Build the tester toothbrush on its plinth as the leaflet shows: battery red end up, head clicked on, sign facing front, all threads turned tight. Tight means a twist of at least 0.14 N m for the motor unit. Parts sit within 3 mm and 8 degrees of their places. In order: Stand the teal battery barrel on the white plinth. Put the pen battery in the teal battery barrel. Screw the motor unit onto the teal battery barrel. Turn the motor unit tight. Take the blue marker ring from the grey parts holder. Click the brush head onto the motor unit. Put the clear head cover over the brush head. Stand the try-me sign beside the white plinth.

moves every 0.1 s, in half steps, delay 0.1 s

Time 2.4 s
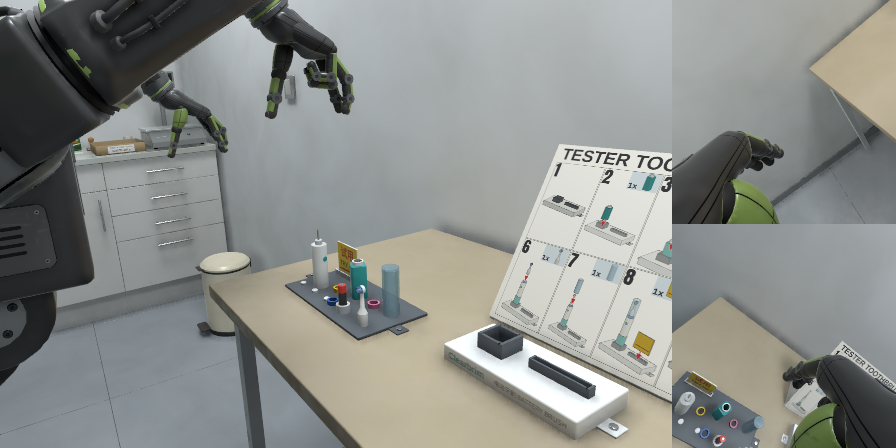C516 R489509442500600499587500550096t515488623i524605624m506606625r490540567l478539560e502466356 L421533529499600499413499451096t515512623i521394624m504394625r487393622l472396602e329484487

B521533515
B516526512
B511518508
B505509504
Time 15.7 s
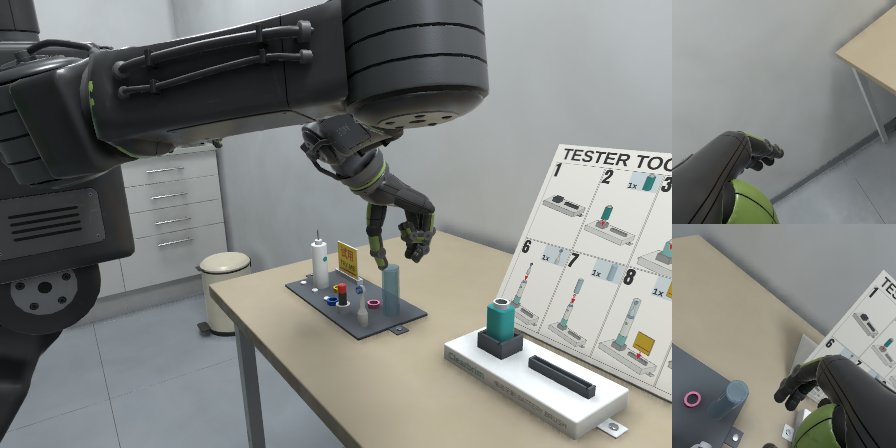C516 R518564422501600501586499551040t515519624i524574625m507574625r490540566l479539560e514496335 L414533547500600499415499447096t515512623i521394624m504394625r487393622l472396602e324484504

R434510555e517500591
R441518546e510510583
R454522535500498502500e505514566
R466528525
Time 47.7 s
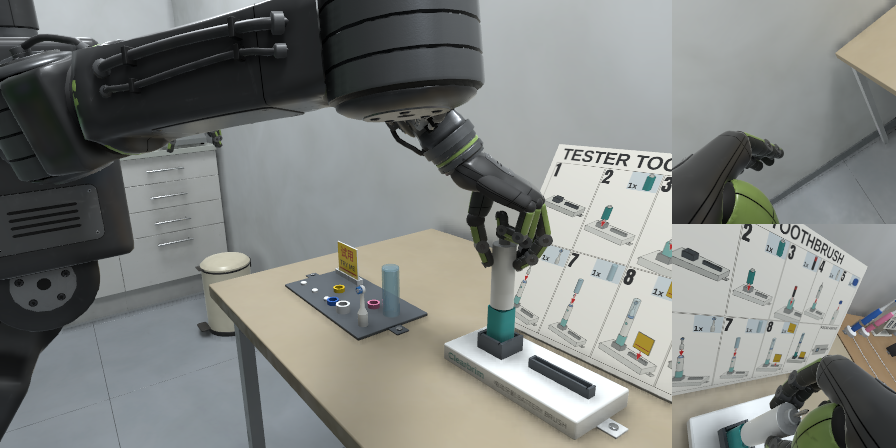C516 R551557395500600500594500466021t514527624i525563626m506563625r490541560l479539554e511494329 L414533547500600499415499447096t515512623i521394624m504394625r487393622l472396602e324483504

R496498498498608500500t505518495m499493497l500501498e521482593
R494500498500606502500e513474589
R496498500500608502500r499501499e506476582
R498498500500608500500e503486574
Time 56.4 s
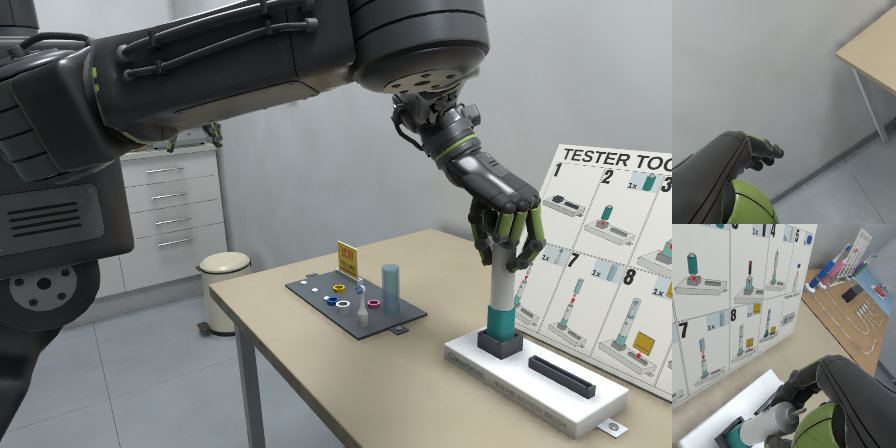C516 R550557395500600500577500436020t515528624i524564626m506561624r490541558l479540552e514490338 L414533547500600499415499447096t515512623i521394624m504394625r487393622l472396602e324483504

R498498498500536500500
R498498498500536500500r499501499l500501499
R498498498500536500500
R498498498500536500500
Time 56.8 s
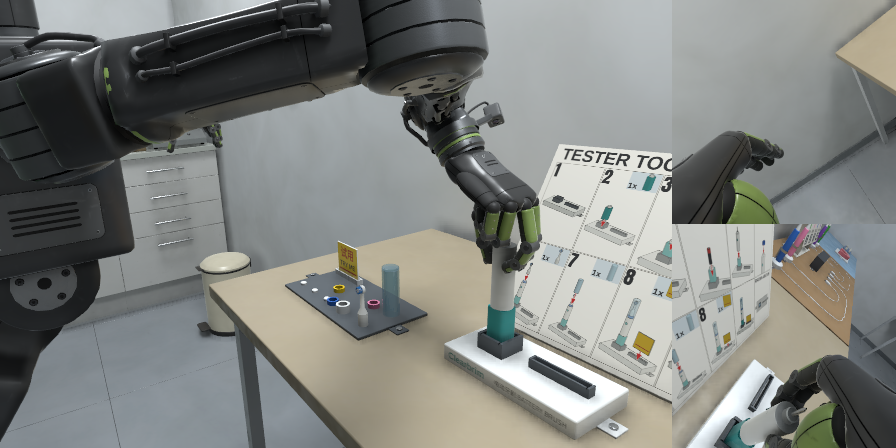C516 R550557395500600500556500417019t515528624i524565626m506561624r490542556l478541551e515491344 L414533547500600499415499447096t515512623i521394624m504394625r487393622l472396602e324483504

R498498498500536500500e502488528
R498498498500536500500
R500496498500536500500e502492528
R500496498500536502500e500488526
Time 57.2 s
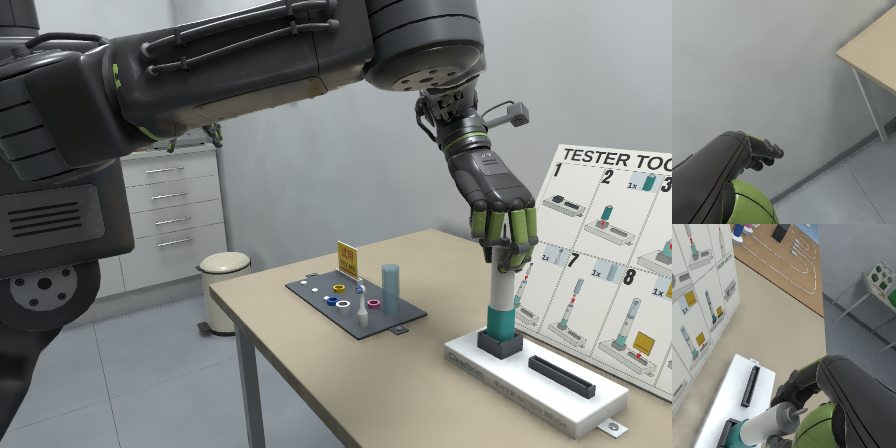C516 R550557395500600499531499405019t513528624i524564626m506561624r490542556l478542551e516490350 L414533547500600499415499447096t515512623i521394624m504394625r487393622l472396602e324483504

R498496498500536500500
R498496498500536500500e500494522
R498496498500536500500t510527490i497482493r500501500e500492526
R498496500500528500500
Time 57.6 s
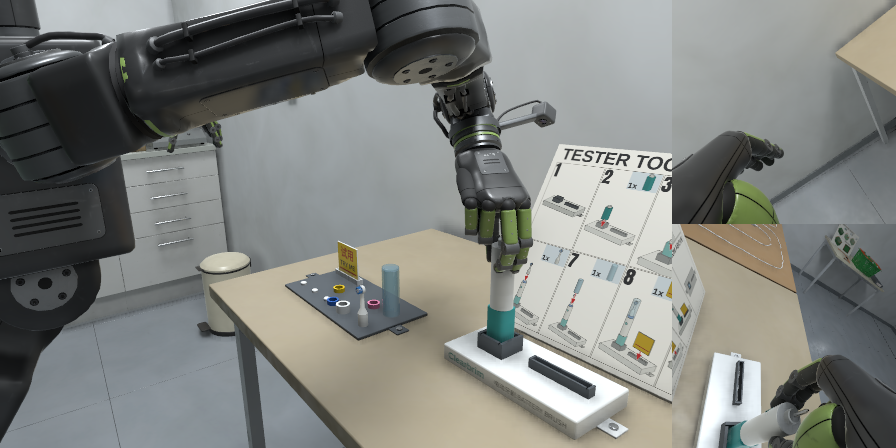C516 R550557395500600499504499400019t510529623i524564626m506562625r490542556l478542551e516488355 L414533547499600499415499447096t515512623i521394624m504394625r487393622l472396602e324483504

R498496498502518500500
R498496498502514500500t512528489m500487494
R500496498500514500500
R498498498500496500500t514528489
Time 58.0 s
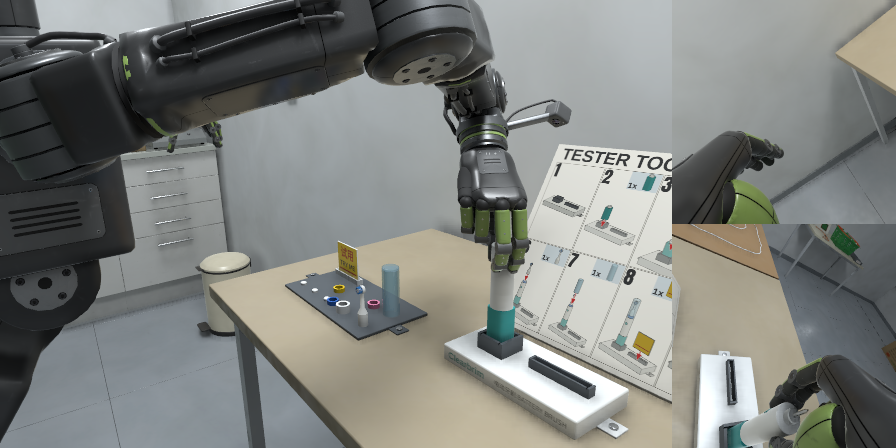C516 R550557395500600499490499400019t510529623i525563625m506562625r490543556l478542551e516488358 L414533547500600499415499447096t515512623i521394624m504394625r487393622l472396602e324483504

hold
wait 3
Rt509517495i497489496m499492497
Rt502503500i499498500m500499500
Rt500498500i500502500m500502500
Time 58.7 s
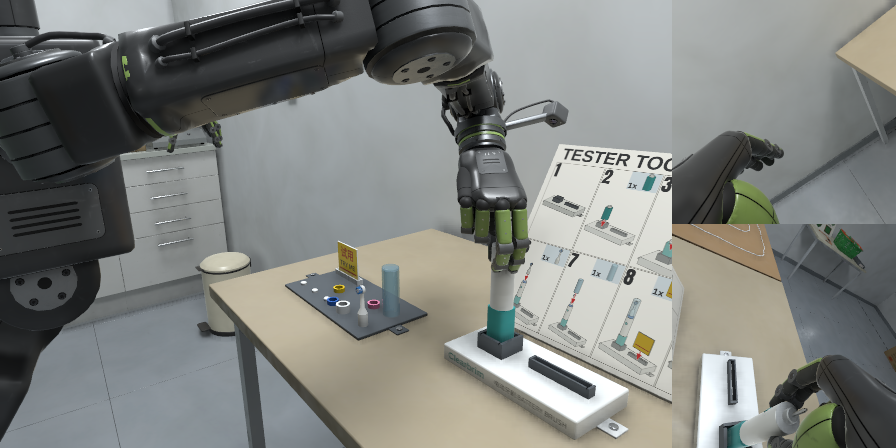C516 R550557395500600499494499400019t512529623i526564625m507562625r490543556l478542551e516488357 L414533547500600499415499447096t515512623i521394624m504394625r487393622l472396602e324483504

Rt500496500i500504500m500504500
Rt501493500i500508500m500509500r500499501l500499501
R500496496t503492500i499509499m500510500r500497503l501498503
R500484496t503495501i498506500r500498506l501498505
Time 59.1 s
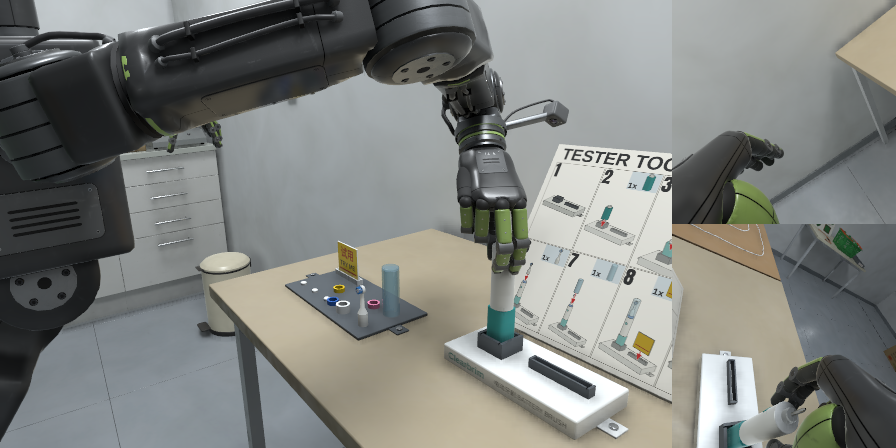C516 R550557395500600499493499400031t512523624i526570626m507568625r490542556l478541552e516488358 L414533547500600499415499447096t515512623i521394624m504394625r487393622l472396602e324483504

R500470498i498502500r500499504
R498452498t501501500r500500503e494474500
R498438498500496500500r500500502l500500502e488454501
R492432505500482500500m500500501r500500502e486452497
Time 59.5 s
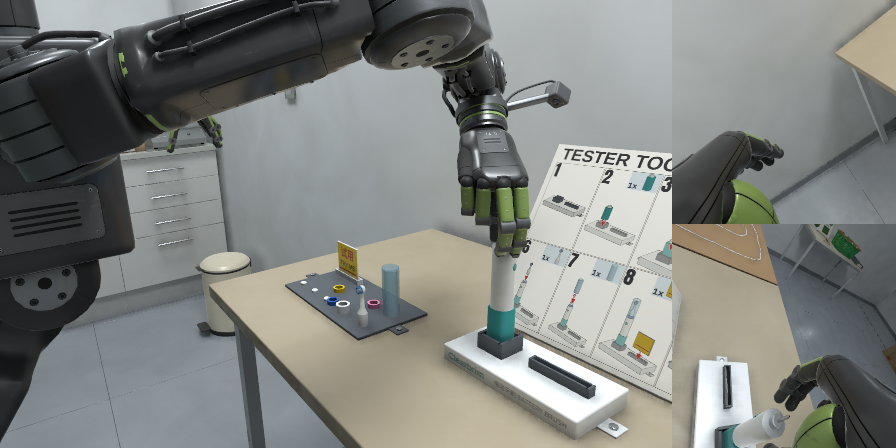C516 R550549395500600499493499400039t514520624i524574625m507574625r490540562l479539556e516485357 L414533547500600499415499447096t515512623i521394624m504394625r487393622l472396602e324483504

R483438511500464500500r500500502l500500502e485458489
R470458522500450500500r500500502
R458476533500442500500r500500502l500500502
R455486539500438500500r500500502
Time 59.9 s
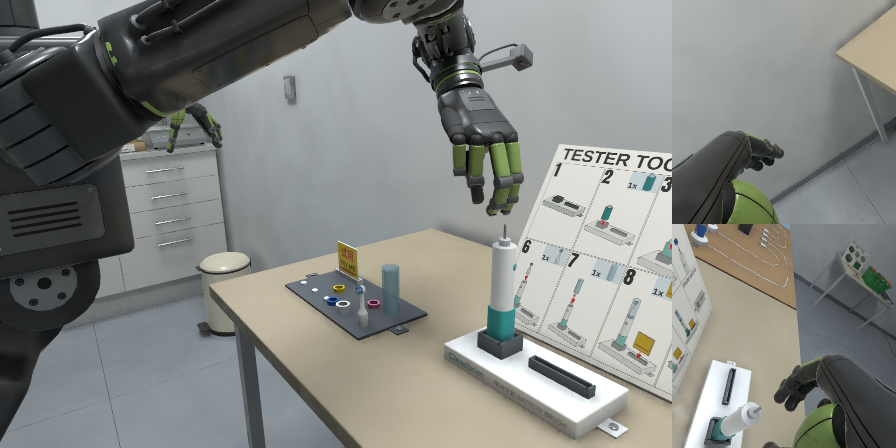C516 R545538399500600499524499403038t515521624i524574625m507574626r490540564l478539558e513475355 L414533547500600499415499447096t515512623i521394624m504394625r487393622l472396602e324483504

R455488541500438500500
R453490542500438502500
R453492540500440502500l501500500
R456494535500444500500e492484499
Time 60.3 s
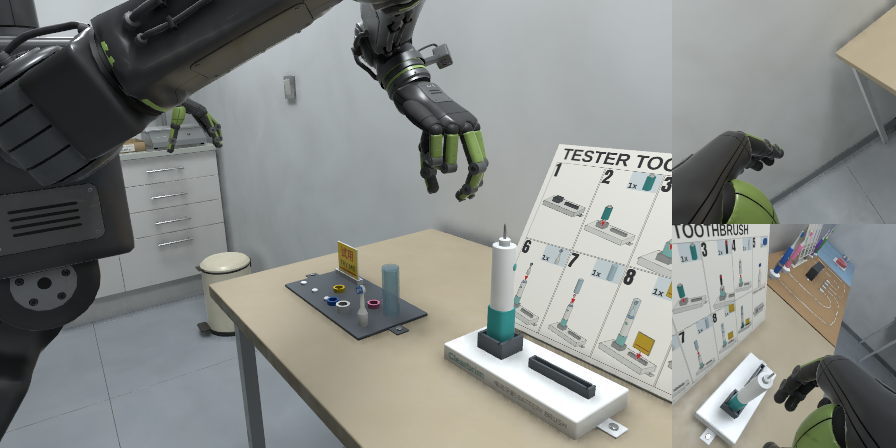C516 R535536409500600499566499425038t515521624i524574625m507574626r490540566l478539559e511472354 L414533547500600499415499447096t515512623i521394624m504394625r487393622l472396602e324483504

R460496533502448500500
R466498527502458502500
R474502522500466502500
R481508515500480500500
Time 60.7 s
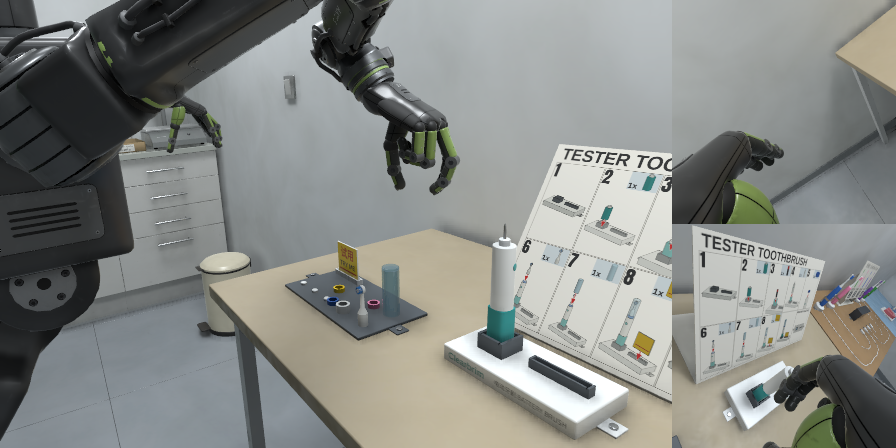C516 R527535417500600499588500453038t515521624i524574625m507574626r490540566l479539559e510469354 L414533547500600499415499447096t515512623i521394624m504394625r487393622l472396602e324483504

R487512509
R492508503502498500500
hold
hold
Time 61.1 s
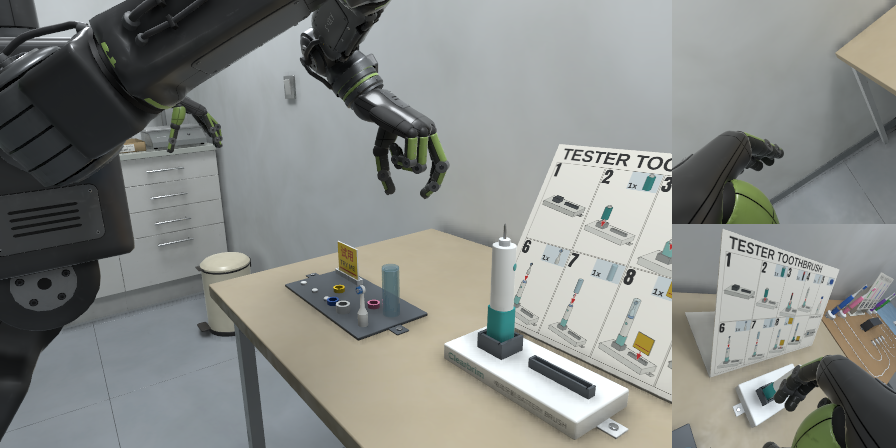C516 R524537419500600500591500459038t515521624i524574625m507574626r490540566l479539559e510470355 L414533547500600499415499447096t515512623i521394624m504394625r487393622l472396602e324483504

hold
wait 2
R502498498
hold
R500500496
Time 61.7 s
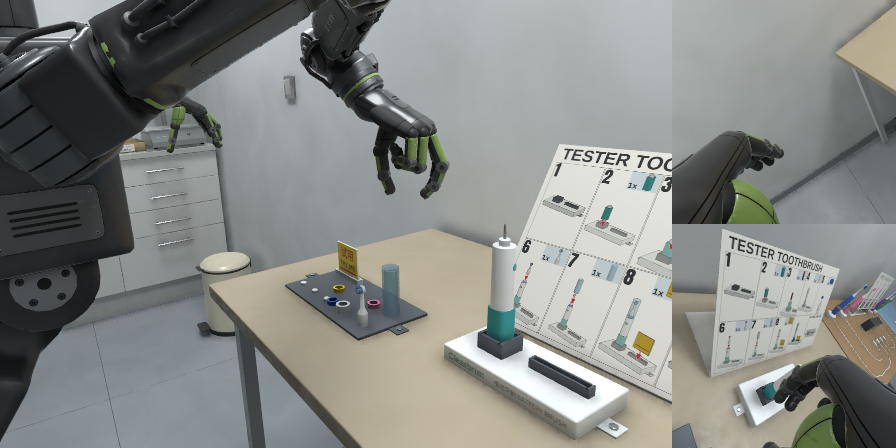C516 R524537419500600500591500459038t515521624i524574625m507574626r490540566l479539559e510470355 L414533547500600499415499447096t515512623i521394624m504394625r487393622l472396602e324483504

hold
hold
hold
Rt500496501i499504501m499496498
Rt500487502i497515502m498482487
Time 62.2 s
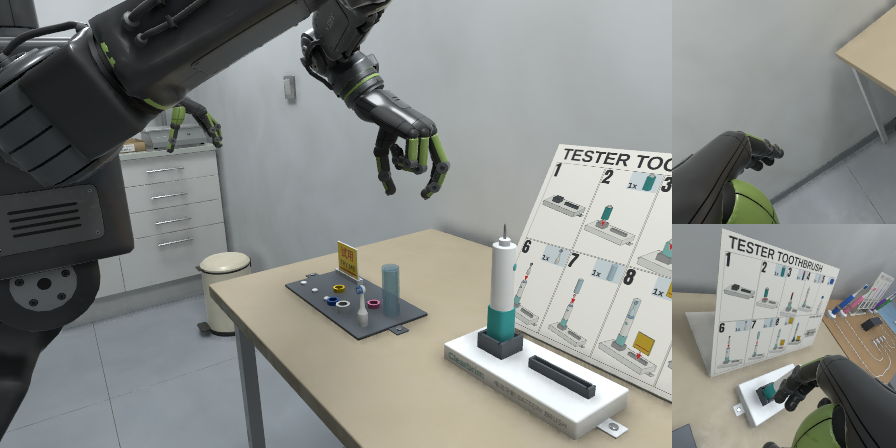C516 R524538419500600500591500459038t515521624i524574626m507574626r490540566l479539559e510470355 L414533547500600499415499447096t515512623i521394624m504394625r487393622l472396602e324483504

Rt500476501i495522501m499472469
Rt501473498i495526497m500475460
Rt501479497i494518496m501487466
hold
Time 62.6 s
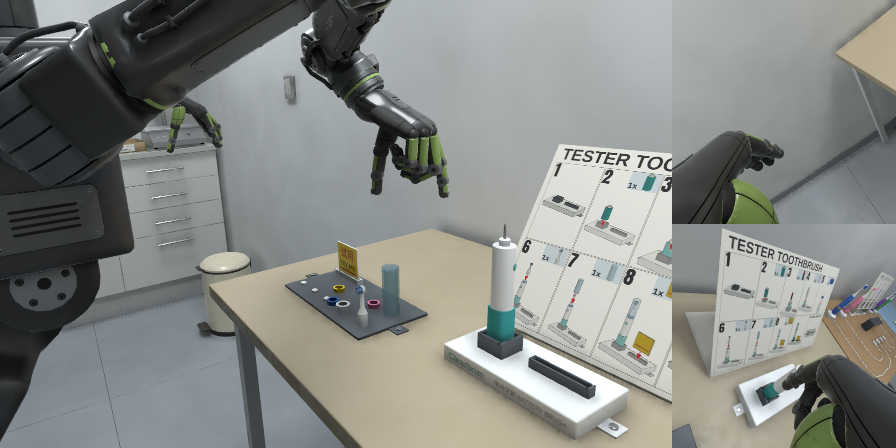C516 R524538419500600500591500459061t515495625i518599626m506544590r490540566l479539559e510470355 L414533547500600499415499447096t515512623i521394624m504394625r487393622l472396602e324483504

Rm501499492
Rm500501495
R498498498t500510502i500494502
R492500505500492500500t500516501i500488502m500501498
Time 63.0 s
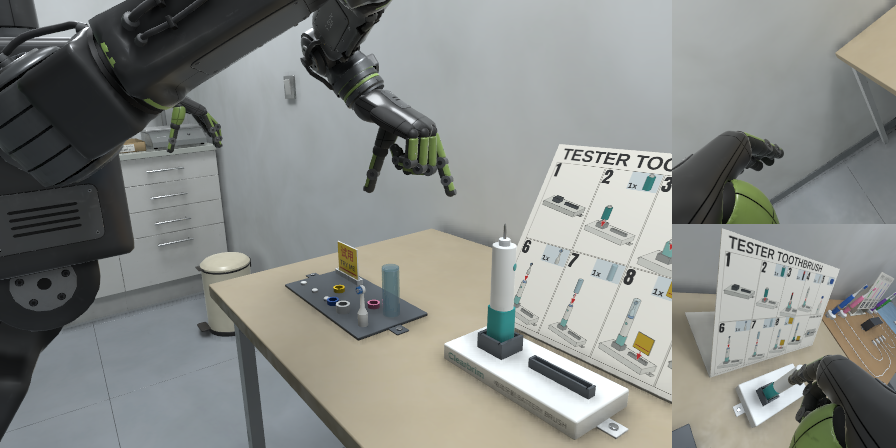C516 R524538419500600500591500459072t515488623i515606624m506543576r490540566l479539559e510470355 L414533547500600499415499447096t515512623i521394624m504394625r487393622l472396602e324483504

R485506511500482500500t500515500
R475522520500472500500t500510495i500488497
R468536526500462500500t500509489i500490491
R460550533500450498500t500511484i500488485
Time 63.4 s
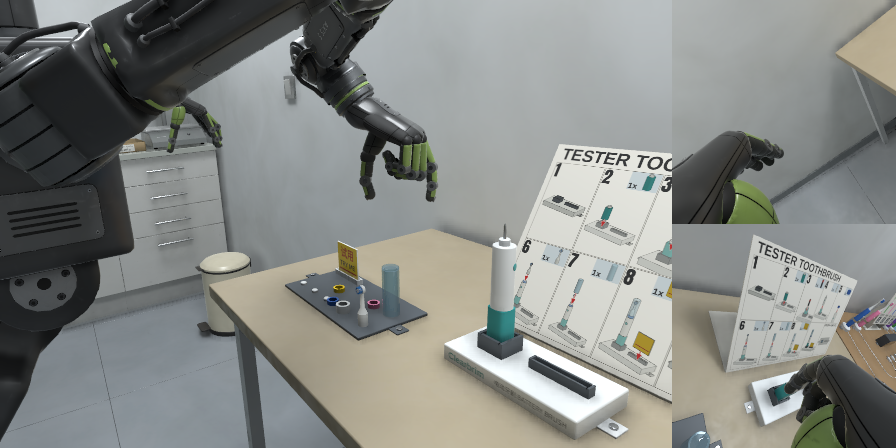C516 R520541423500600500597500475046t516506622i515590624m506544575r490540566l479539559e511471356 L414533547500600499415499447096t515512623i521394624m504394625r487393622l472396602e324483504

R457562537500442498500t501510486i501489485e510520521
R455566539500440500500t501512492i501490491
R455566539502440500500t501508498i501495498
R457568537502440500500t500504499i501497498m500500499r500500499
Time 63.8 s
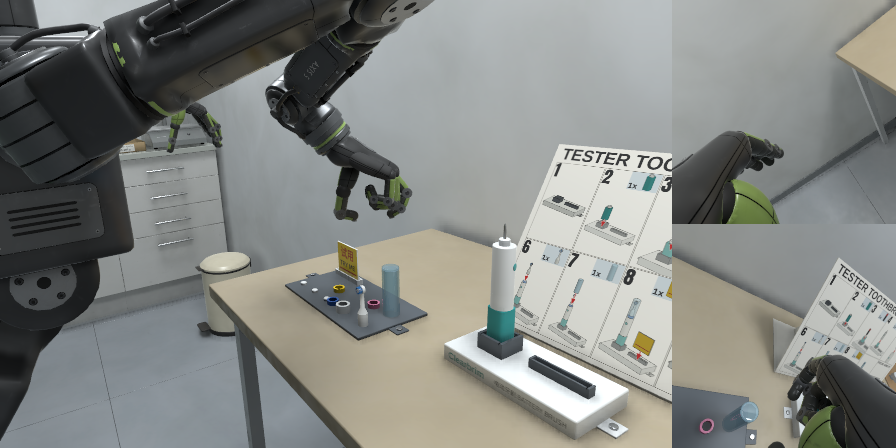C516 R510555432500600499598500518025t517519607i516575608m506544575r490540566l479539559e513475361 L414533547500600499415499447096t515512623i521394624m504394625r487393622l472396602e324483504

R457568537502440500500t500501499i501495499r500500501
R459568537502438500500t500501499
R460570533502440498500t500501500i500497500r500500501e509542519
R466568529504444498500i500499500e509540513
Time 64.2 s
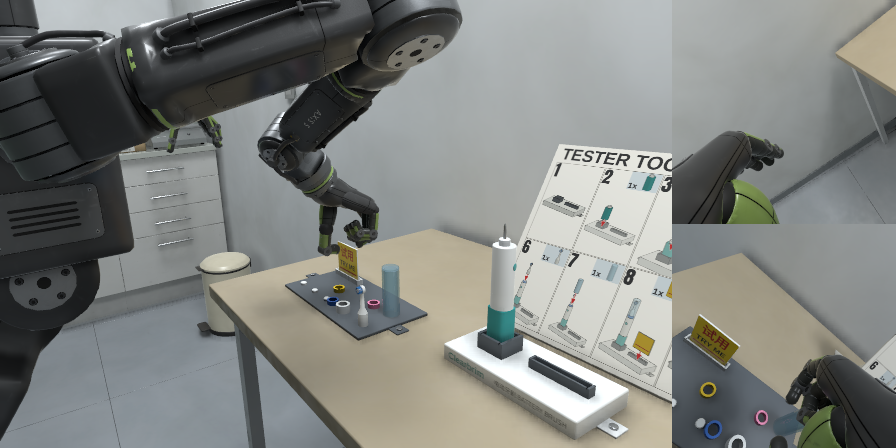C516 R501570440501600500579500561019t517523606i517570607m506544574r490540566l479539559e515485365 L414533547500600499415499447096t515512623i521394624m504394625r487393622l472396602e324483504

R472564524504448500500t500504499i501494498m500500499r500500498l500500499e508554503
R481556517502458500500t500501500i500500501m500500501r500500499l500500501e510558493
R489548509502468500500i499501500m500500501l500500501e507558487
R494536504502482500500i499503501r500500501l500500501e505548488
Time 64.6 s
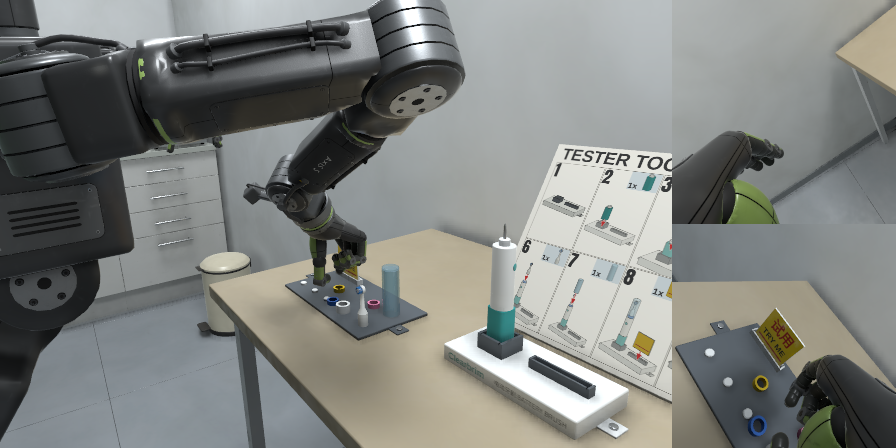C516 R495584445501600501553498585016t517525606i517568607m506544574r490540565l479539559e517495367 L414533547500600499415499447096t515512623i521394624m504394625r487393622l472396602e324483504

R498524500502494500500e502538494
R500510500e502516496
R500502498e500504500
R500500498500500500500e500504500
